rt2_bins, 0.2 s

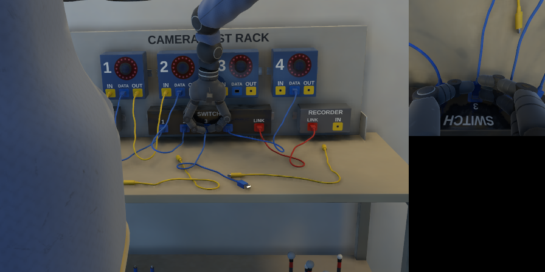R 950 -370 851, 14 6 -99, 6 100 7, 6, tips 0 -16 159, 15 11 159, -15 14 160. Camera -500 -284 1294, 95 -5 -30, -6 -100 -3

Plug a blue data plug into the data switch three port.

0 128 128 128 128 128 128 255 128 128 128 128 128 128 128 128 128
